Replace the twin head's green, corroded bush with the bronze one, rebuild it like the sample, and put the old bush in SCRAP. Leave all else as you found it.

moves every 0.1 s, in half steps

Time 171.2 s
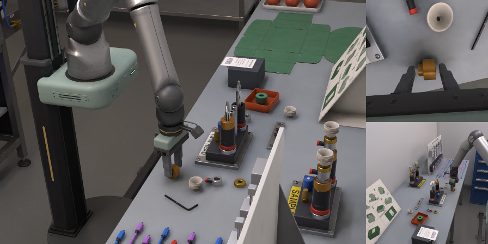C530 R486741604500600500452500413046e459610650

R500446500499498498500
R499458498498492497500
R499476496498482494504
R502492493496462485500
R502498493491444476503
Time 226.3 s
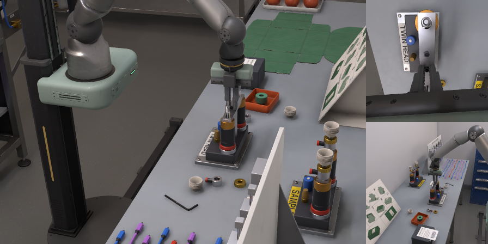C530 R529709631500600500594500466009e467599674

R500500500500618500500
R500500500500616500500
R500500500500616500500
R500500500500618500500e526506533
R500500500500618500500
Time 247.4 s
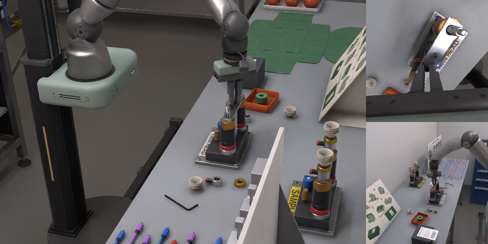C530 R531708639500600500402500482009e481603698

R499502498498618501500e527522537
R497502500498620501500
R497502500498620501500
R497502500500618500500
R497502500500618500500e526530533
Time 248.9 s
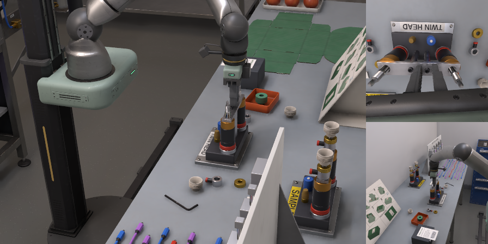C530 R531709639500600500510500599019e492614712

R500498500500386500500
R501500502500384500500
R500498500500382500500
R499498498500382500500
R500500500500384500500
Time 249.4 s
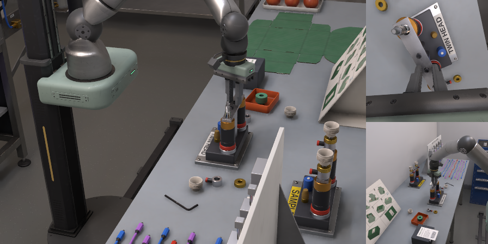C530 R531708639500600500415500553019e485607704

R500500500500384500500e481482472
R500500500500384500500
R500500500500384500500
R500500500500384500500
R500500500501384502500
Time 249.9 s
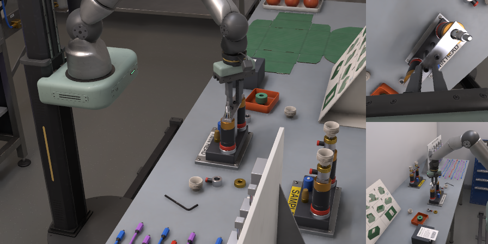C530 R531708639500600500414500448019e479602696

R500500500501382502500
R500500500500382500500
R500500500500384500500e481492476
R500498500500384500500
R500500500500384500500
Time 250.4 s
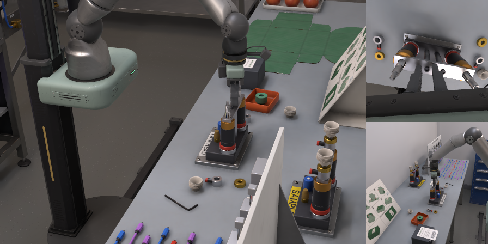C530 R531708639500600500509500400019e474599687

R500500500500384500500
R500500500500384500500
R500500500500384500500
R500500500500384500500
R500500500500382500500e486500476
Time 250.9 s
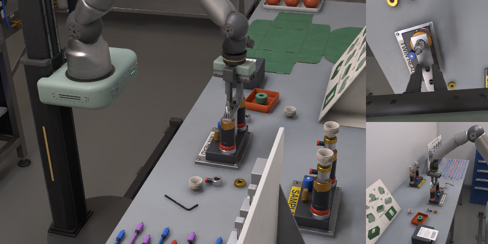C530 R531708639500600500593500464019e468598679

R500500500500384500500
R500500500501390502500
R499500498501416502500
R500500500502450499481
R501500502502476499500
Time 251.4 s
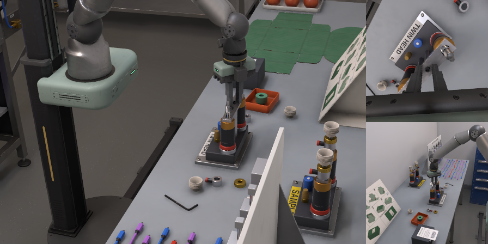C530 R531708639500600500588500547009e465599673

hold
hold
R499500498500510500500
R499500498498550501500
R499500498498594501500
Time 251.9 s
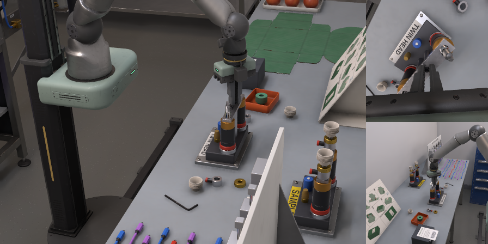C530 R531708639500600500593500536009e465599674

R499500498500614500500
R497500500500618500500
R497500500498618501500e523500535
R497500500498618501500
R497500500498618501500
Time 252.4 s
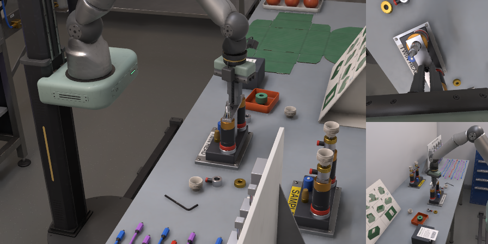C530 R531708639500600500574500433009e470598682

R497500500500618500500
R497500500501618502500
R497500500501618502500
R497500500500618500500e524510534
R497500500498618501500
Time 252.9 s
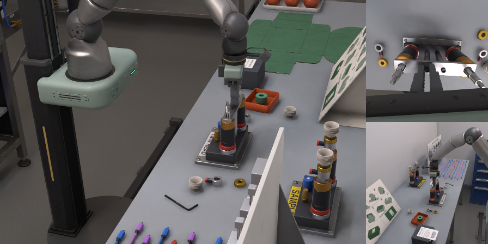C530 R531708639501600500473500404009e475600690

R497500500500618503500
R497500500501618502500
R497502500500616500500
R497502500500616500500
R497502500500618500500e527520537
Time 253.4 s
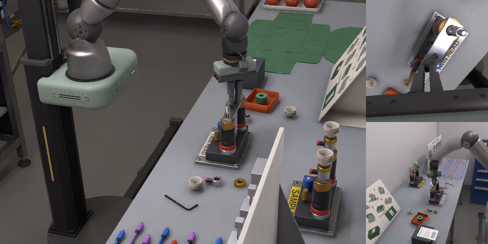C530 R531708639500600500402500482009e481603698

R497502500498618501500
R497502500500618503500
R497502500501618502500
R497502500500618500500
R497502500498618501500
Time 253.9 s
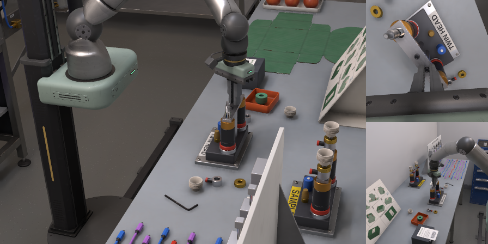C530 R531708639500600500440500580009e488609707

R497502500498618501500e527534535
R497502500498612501500
R497502500500584500500
R499500498500552500510
R499500498500524503500
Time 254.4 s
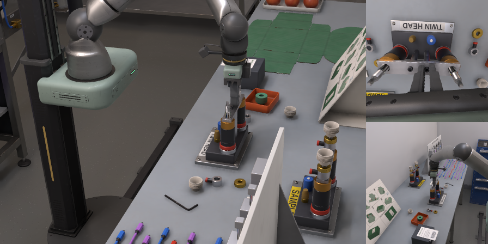C530 R531708639501600500522500598017e493615713

hold
R500502503500500500500
hold
R500500500
hold
hold
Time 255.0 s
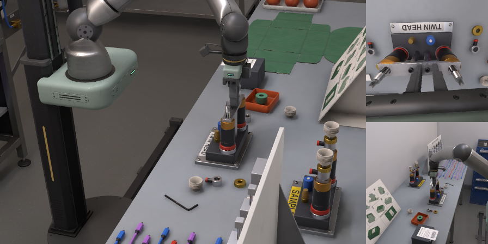C530 R531709638500600500525500597019e493616713

hold
R500500500500452500500
R500500500500402500500
R500500500500384500500e480472475
R500500500500384500500
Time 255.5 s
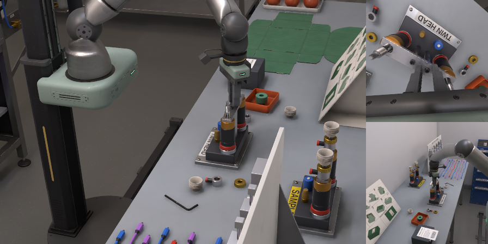C530 R531709639500600500457500590019e490612709

R500500500500382500500
R499498498500382500500
R500500500500384500500
R501500502501384502500e479482471
R500500500501384502500
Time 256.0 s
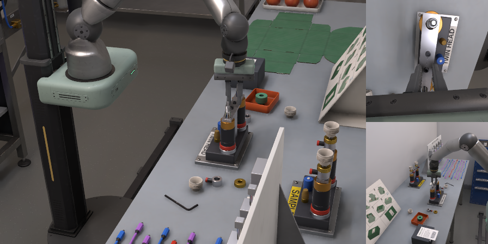C530 R531709639499600500400499501019e483605701

R500500500500384500500
R499498498500382500500
R500498500500382500500e481488472
R500500500500384500500
R500500500501384502500
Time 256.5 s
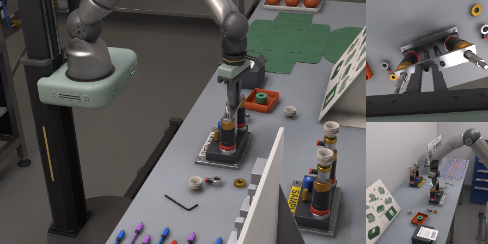C530 R531709639500600500455499411019e477601693

R500500500501384502500
R500500500500384500500
R500500500502384499500
R500500500500382500500
R500500500500382500500e484496477
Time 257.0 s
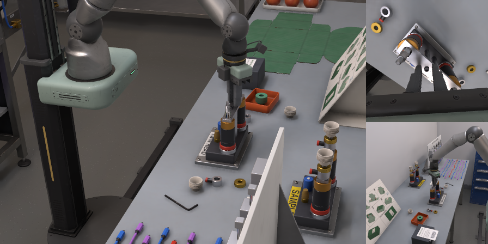C530 R531709638500600500561500420019e472599684

R498500501500384500500
R500500500500384500500
R500500500500384500500
R500500500500384500500
R500500500500388500500
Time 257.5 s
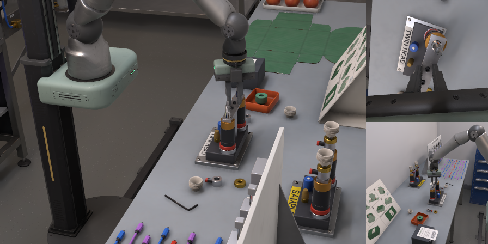C530 R531708639500600500598500518019e467598676

R500500500500418500500
R500500500500450500481
R500500500501476502500
R500500500
hold
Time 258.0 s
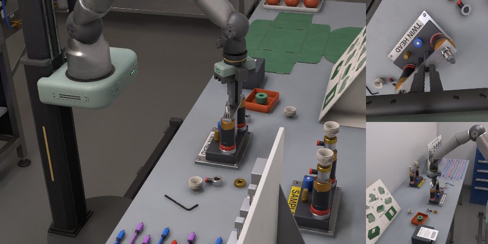C530 R531708639500600500587500550009e465599673

R499500498500510500500
R499500498500552500500
R499500498500596500500e516498530
R499500498500614500500
R499500498498618501500
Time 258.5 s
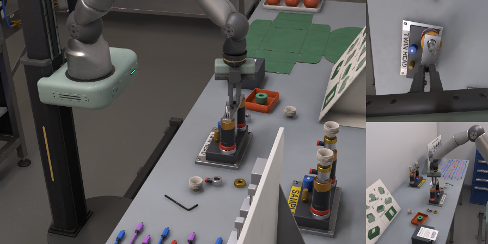C530 R531708639500600501598500482009e468598677

R499500498498618501500
R497500500498618501500
R497500500500616500500
R497500500500616500500
R497500500498618501500e523506535
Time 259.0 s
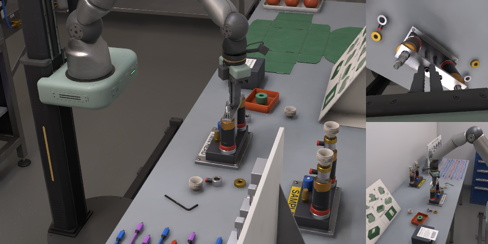C530 R531709639500600500527500404009e472599685

R497500500500618503500
R497500500500616500500
R497500500500616500500
R497500500501618502500
R497500500501616502500e526514536
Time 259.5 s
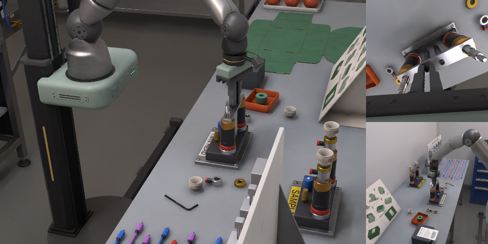C530 R531709639500600500426501433009e478601693

R497500500498616501500
R497500500498618501500
R497500500500618500500
R497500500501618502500
R497500500501616502500
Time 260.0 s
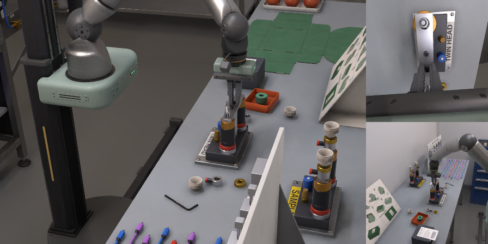C530 R531709638500600500407500537009e484605702

R497500500500616500500e527526535
R497500500498618501500
R498500501500618503500
R500502500500618500500
R501502502499612498500
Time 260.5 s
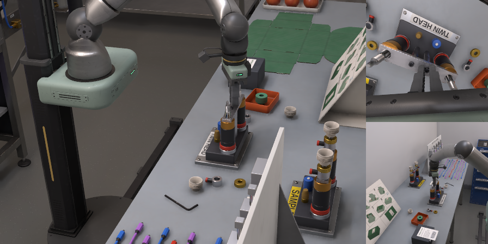C530 R531709639500600500491500600008e491613710

R500502500500582500500
R500502500500550500510
R502502499500526500500
hold
hold
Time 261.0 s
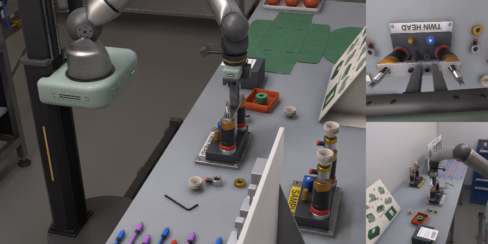C530 R531709638500600500525500597018e493616713

hold
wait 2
R498484501500496500500
R498466501500490500503e491488507
R503442508500470500500
R508426517500444500504
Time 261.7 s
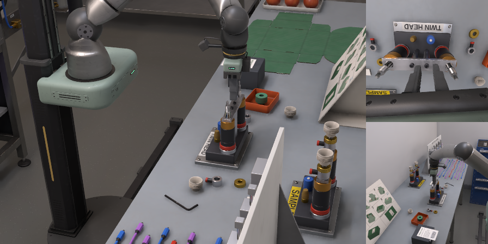C530 R531702639500600500514500599021e491613714

R511426537500416500500
R517438558500398500505
R524464573500390500500
R528494580500388500505
R528526580500390500500e480486516
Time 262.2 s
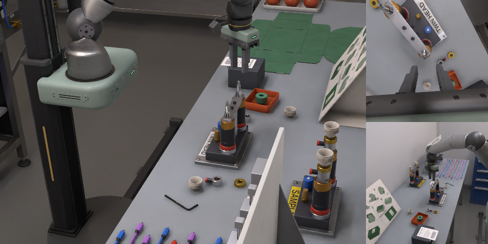C530 R537689655500600500428500570035e478600717

R525548577500390500505
R521564565501388502500
R517574553500388500500
R513582543500390500500
R511586537500390500500
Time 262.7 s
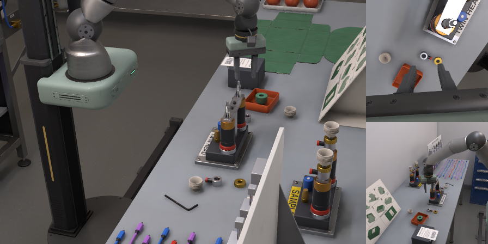C530 R542707672500600500404500471040e479601716

R510590525500388500500
R508590519500392500503
R504590515500408500500e535532470
R502584509502428499500e534536476
R501564504502458499500e526530482
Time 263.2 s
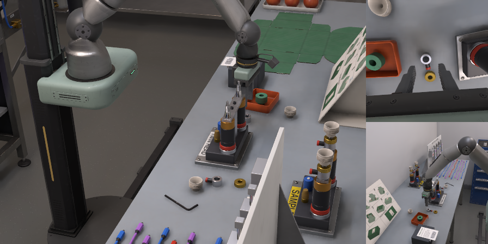C530 R544731677500600500464500407043e487609708

R500540500500484500500e519522488
R500518500
R500506500500500500500
hold
hold
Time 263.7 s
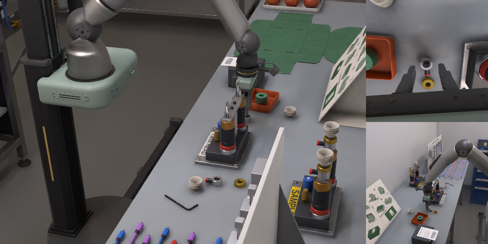C530 R544737678500600500471500404043e490612707

R500510500
R500520500
R503532500
R501536502
R500530500
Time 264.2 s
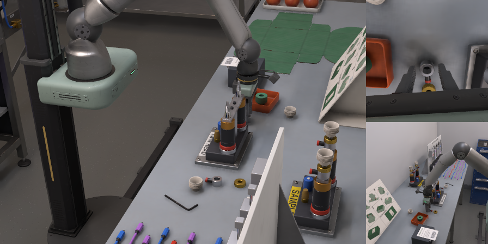C530 R544744678500600500471500404043e493615706

R500520500
R500510500
hold
hold
R500500500500500500460
R500500500500500500460
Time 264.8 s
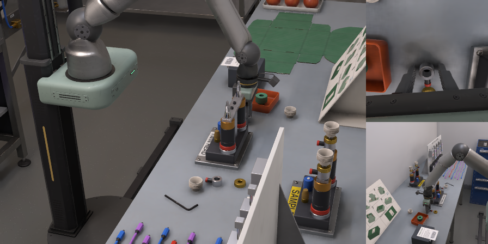C530 R544746678500600500471500404034e494617705

R500500500500500500466
hold
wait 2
R500486500
R500468500
R500442500
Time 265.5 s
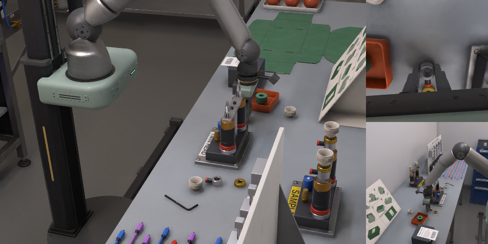C530 R544743678500600500471500404027e493615706

R500422497
R497408492
R496400488
R495400484
R494402479
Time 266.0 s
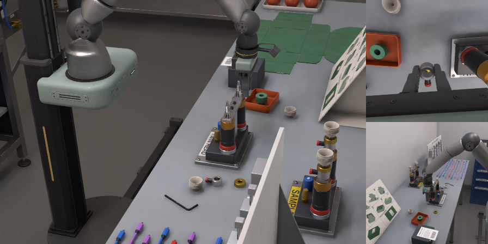C530 R543718675500600500471500404027e481602707

R490404467
R486408460
R483418447e467476488
R479432435e475484484
R477454426500502500500
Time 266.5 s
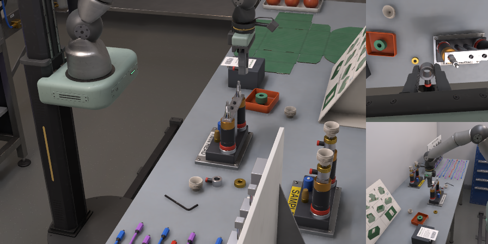C530 R539694662500600500471500404027e470594704

R475478426
R482500445
R491514469
R497512490
hold
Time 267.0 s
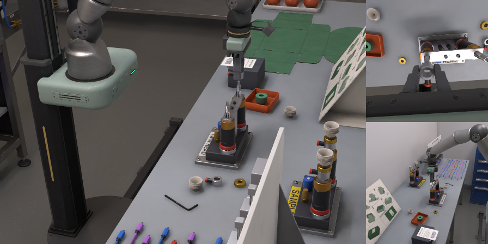C530 R535693650500600500470500405027e470594699

R500500500
hold
hold
hold
R500510500
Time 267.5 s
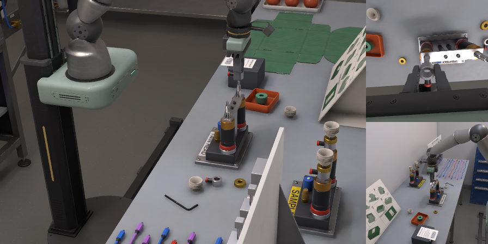C530 R535693650500600500470500405027e470594699

R500522500
R500528500
R500530500
R500532500
R500534500
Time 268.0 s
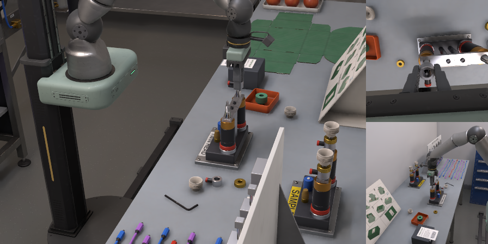C530 R535702650500600500470500405027e473597698

R500532500
R500530500
R500524500
R500516500
R500508500
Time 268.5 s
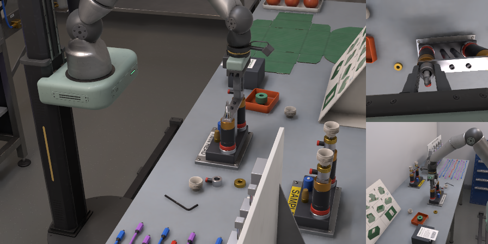C530 R535708650500600500470500405027e476599697

hold
hold
R498500501500500500515
hold
hold
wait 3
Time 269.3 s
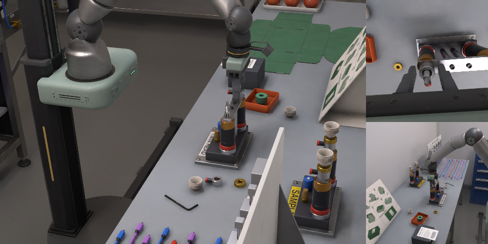C530 R535708650500600500470500405042e476599697

R502486499
R500468500
R500450500
R500440500
R499442496
